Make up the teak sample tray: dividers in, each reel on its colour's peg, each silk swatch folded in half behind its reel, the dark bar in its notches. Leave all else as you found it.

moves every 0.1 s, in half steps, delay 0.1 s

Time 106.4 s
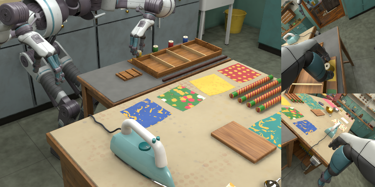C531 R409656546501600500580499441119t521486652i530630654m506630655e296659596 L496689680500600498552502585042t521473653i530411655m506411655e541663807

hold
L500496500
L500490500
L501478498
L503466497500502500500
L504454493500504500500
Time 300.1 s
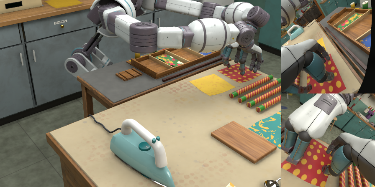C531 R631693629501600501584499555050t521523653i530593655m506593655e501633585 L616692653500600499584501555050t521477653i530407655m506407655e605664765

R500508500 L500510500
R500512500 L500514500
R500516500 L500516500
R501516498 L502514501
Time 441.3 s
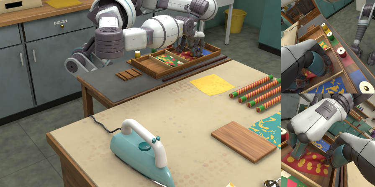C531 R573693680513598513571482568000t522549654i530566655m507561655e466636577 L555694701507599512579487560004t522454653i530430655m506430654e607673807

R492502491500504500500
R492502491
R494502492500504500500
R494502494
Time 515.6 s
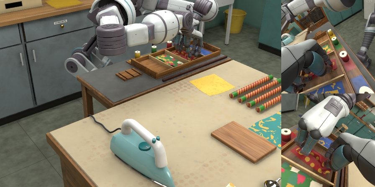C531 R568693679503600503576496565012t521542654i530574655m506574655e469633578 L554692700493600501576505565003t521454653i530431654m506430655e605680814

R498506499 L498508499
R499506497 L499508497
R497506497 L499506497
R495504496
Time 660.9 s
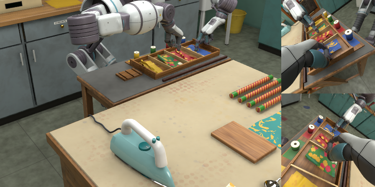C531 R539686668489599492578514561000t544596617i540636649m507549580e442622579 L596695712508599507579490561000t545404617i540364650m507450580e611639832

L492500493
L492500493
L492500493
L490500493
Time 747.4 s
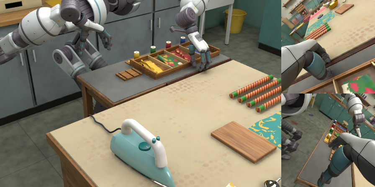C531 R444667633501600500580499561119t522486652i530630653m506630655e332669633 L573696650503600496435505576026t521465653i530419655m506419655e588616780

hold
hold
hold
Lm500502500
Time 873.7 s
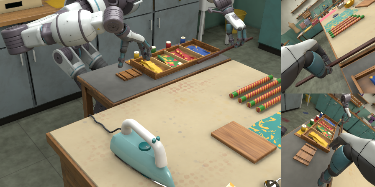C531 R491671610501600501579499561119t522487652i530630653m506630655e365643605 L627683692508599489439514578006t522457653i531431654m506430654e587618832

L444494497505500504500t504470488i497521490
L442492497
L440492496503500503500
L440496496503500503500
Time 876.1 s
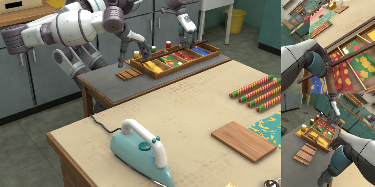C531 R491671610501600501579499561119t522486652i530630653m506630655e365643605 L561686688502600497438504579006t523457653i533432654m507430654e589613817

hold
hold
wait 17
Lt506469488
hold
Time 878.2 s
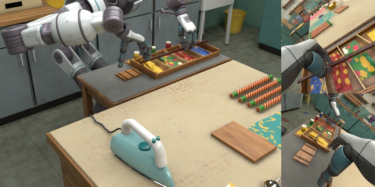C531 R491671610501600501579499561119t522486652i530630653m506630655e365643605 L561686689502600497438504579006t523457653i533432654m507430654e589613817

hold
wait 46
Lt506469487i496521490
hold
hold
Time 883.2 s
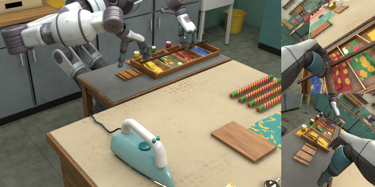C531 R491671610501600501579499561119t522486652i530630653m506630655e365643605 L561686689502600497439504579006t523457653i530431654m506431654e589613817

Li500519492m500508497
hold
hold
hold
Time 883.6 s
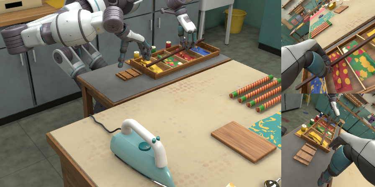C531 R491671610501600501579499561119t522486652i530630653m506630655e365643605 L561686689502600497439504579005t524457653i528430654m506432654e589613817

hold
Lt504470487
hold
hold
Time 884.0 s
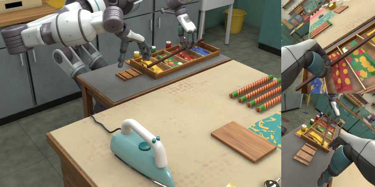C531 R491671610501600501579499561119t522486652i530630653m506630655e365643605 L561686689502600497439504579005t524456653i528430655m506432654e589613817

hold
Lt503470488i501521491
hold
hold
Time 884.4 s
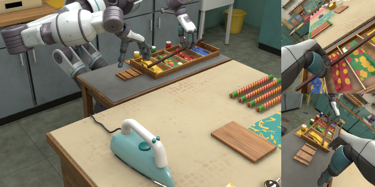C531 R491671610501600501579499561119t522486652i530630653m506630655e365643605 L561686689502600497438504579005t524456653i529430655m506432654e589613817

hold
hold
Lt502470488
hold
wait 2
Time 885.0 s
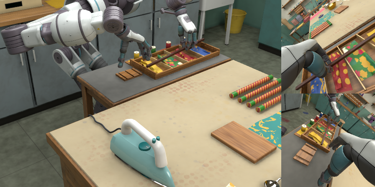C531 R491671610501600501579499561119t522486652i530630653m506630655e365643605 L561686689502600497438504579005t524457653i529430655m506432655e589613817

hold
hold
Lt501470488
hold
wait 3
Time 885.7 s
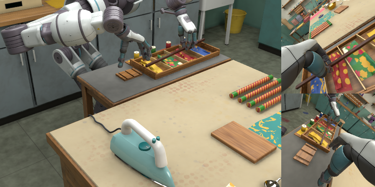C531 R491671610501600501579499561119t522486652i530630653m506630655e365643605 L561686689502600497438504579005t523457653i529430655m506431655e589613817

hold
hold
hold
hold
Lt500470488m501508496
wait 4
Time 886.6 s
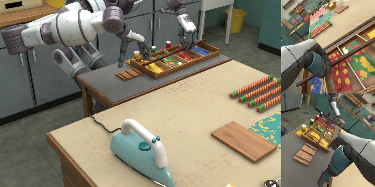C531 R491671610501600501579499561119t522486652i530630653m506630655e365643605 L561686689502600497438504579006t522456653i529430655m507430655e589613817

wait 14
Lt500476490i500518492m500507496
Lt499479492i500516493m500506497
Lt499482493i500514494
Lt499483495i501512496m500506498
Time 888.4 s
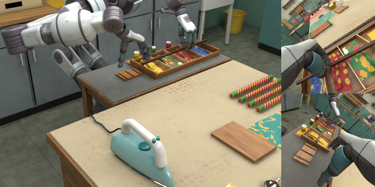C531 R491671610501600501579499561119t522486652i530630653m506630655e365643605 L561686689502600497438504579006t521457653i529431654m507430655e589613817

Lt500484495i501511496m500506498
Lt500485495i500510496m500505498
Lt500485495
hold
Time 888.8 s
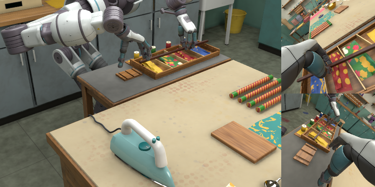C531 R491671610501600501579499561119t522486652i530630653m506630655e365643605 L561686689502600497439504579007t520458653i529431654m507430655e589613817

Lt500486496i500509497
hold
Lt501486496
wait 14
Lt502486496i500508497
hold
hold
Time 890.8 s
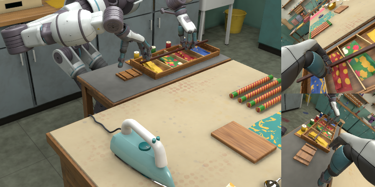C531 R491671610501600501579499561119t522486652i530630653m506630655e365643605 L561686689502600497438504579007t521458653i530431654m507430655e589613817

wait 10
Lt503485496
hold
hold
hold
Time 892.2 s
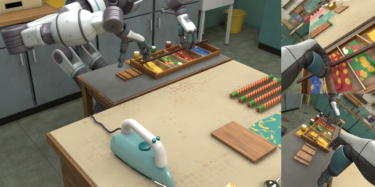C531 R491671610501600501579499561119t522487652i530630653m506630655e365643605 L561686689502600497439504579007t522458653i530431654m507430655e589613817

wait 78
L498500499500498500500
hold
L501498498500496500500
L501498498
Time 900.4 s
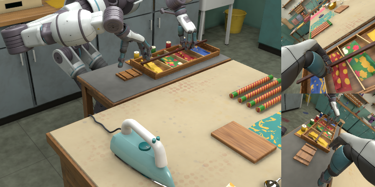C531 R491671610501600501579499561119t522486652i530630653m506630655e365643605 L561686688502600497438504578007t522458653i530431654m507430655e589613816

L501500498500496500500
hold
L500500500
hold
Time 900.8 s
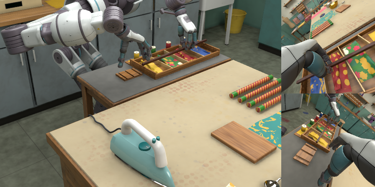C531 R491671610501600501579499561119t522486652i530630653m506630655e365643605 L561686688502600497436504577007t522458653i530431654m507430655e589613816

hold
hold
hold
hold
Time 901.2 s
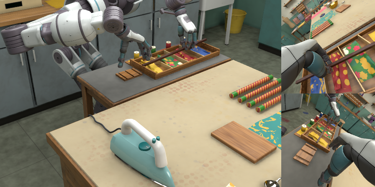C531 R491671610501600501579499561119t522486652i530630653m506630655e365643605 L561686688502600497436504577007t522458653i530431654m507430655e589613815

hold
L500502500
L500504500
L500506500
L500506500
L500506500
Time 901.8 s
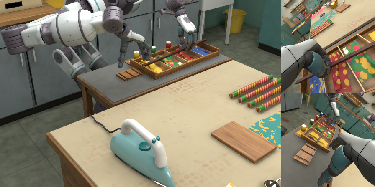C531 R491671610501600501579499561119t522486652i530630653m506630655e365643605 L561687688502600497436504577007t522458653i530431654m507430655e589613815

L500504500
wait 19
Lt503486496m499505498
hold
hold
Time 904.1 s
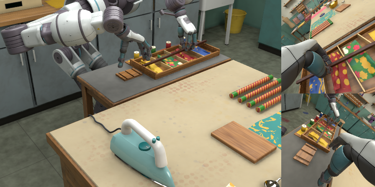C531 R491671610501600501579499561119t522486652i530630653m506630655e365643605 L561687688502600497436504577007t522458653i530431654m505430655e589614815

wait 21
Lt502486496
hold
hold
L500502500
hold
L499502502
L500502500
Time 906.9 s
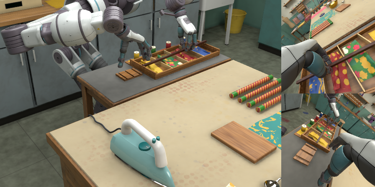C531 R491671610501600501579499561119t522486652i530630653m506630655e365643605 L561688688502600497436504577007t522458653i530431654m505430655e589614815

L500504500
L500504500497500501500e499498504
L500504500
L500504500t501486496
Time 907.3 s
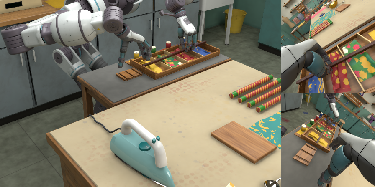C531 R491671610501600501579499561119t522486652i530630653m506630655e365643605 L561688688502600496436504577007t522458653i530431654m505430655e589614816

L500506500499498502500
L500506500
L500504500499500502500
L500504500
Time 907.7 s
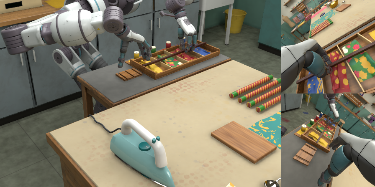C531 R491671610501600501579499561119t522486652i530630653m506630655e365643605 L561690688501600496436504576007t522458653i530431654m505430655e589615816

L500504500
L500506500499500502500
hold
L500504500
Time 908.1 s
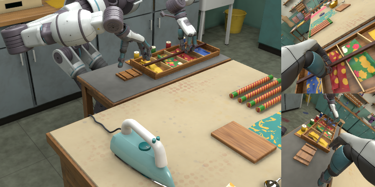C531 R491671610501600501579499561119t522486652i530630653m506630655e365643605 L561691688500600495436503576007t522458653i530431654m505430655e590616816

hold
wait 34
Lt500486495m501506497
hold
hold
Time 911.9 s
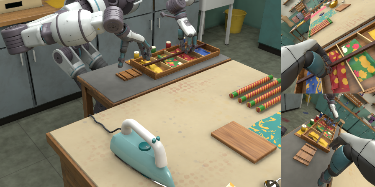C531 R491671610501600501579499561119t522486652i530630653m506630655e365643605 L561691688500600495436504576007t521458653i530431654m506430655e590616816

hold
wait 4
L500502500
hold
hold
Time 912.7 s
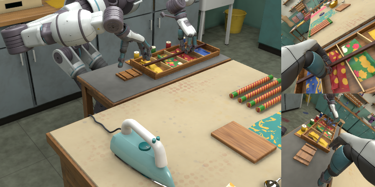C531 R491671610501600501579499561119t522486652i530630653m506630655e365643605 L561691688500600495436504576007t521458653i530431654m506430655e590616816

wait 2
L500502500t501487496i499508497m500504498
Lt500494499i500503499m500502499
Lt500501500i501500500m500499500
Li500499500
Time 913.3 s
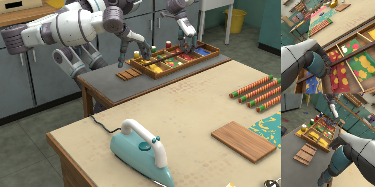C531 R491671610501600501579499561119t522486652i530630653m506630655e365643605 L561691688500600495436504576009t521459653i530430654m506429655e590616816

Li500499500m500499500
Lt500501500i500499500m500499500
Lt500502500i500498500m500498500
Lt500506500i500493500m500494500
Lt500509500i500489500m500490500
Li500489500m500489500
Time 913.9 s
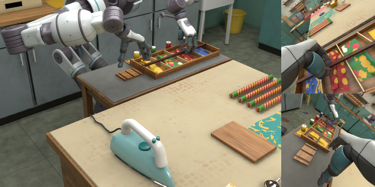C531 R491671610501600501579499561119t522486652i530630653m506630655e365643605 L561691688500600495436503576018t521464653i530425654m506425655e590616816

Lt500504500m500493500
Lt501500500
Lt500499500
hold
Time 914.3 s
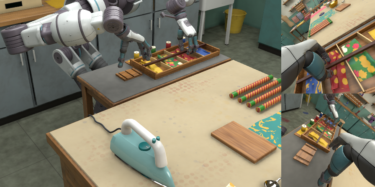C531 R491671610501600501579499561119t522486652i530630653m506630655e365643605 L561691688500600495436504576032t521468653i530416654m506416655e590616816

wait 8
L500498500
hold
L500494500
L500490500
L500486500
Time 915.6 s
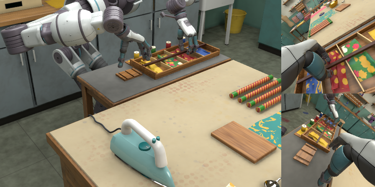C531 R491671610501600501579499561119t522486652i530630653m506630655e365643605 L561690688500600495436504577032t521468653i530416654m506416655e590616816

L500482500
L500478500
L500474500501500498500
L500470500e492476500
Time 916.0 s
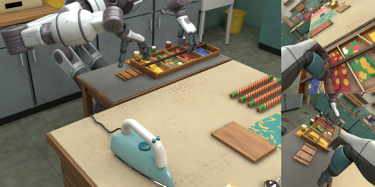C531 R491671610501600501579499561119t522486652i530630653m506630655e365643605 L561687688500600495436504576032t521468653i530416654m506416655e589614817

L498468499501500496500
L498468499
L498472499503500499500
L502478501
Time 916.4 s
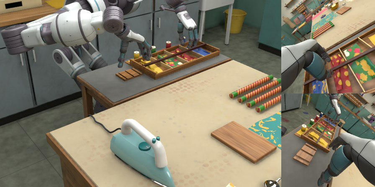C531 R491671610501600501579499561119t522486652i530630653m506630655e365643605 L561680688502600496436504576032t521468653i530416654m506416655e588610817

L502486501
hold
hold
hold
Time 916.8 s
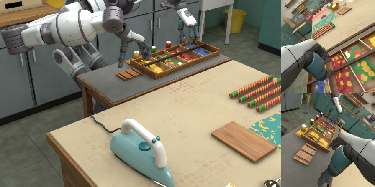C531 R491671610501600501579499561119t522486652i530630653m506630655e365643605 L561678688502600497436504576032t521468653i530416654m506416655e587609817

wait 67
R496496499 L503494503t500503500i500497500m500497500
R492492498 L508488507t500507500i500493500m500493500
R486484498 L516476516502500501500t500510500i500490500m500490500e499508523
R478476497 L522468524t500511500i500489500m500489500e501520532
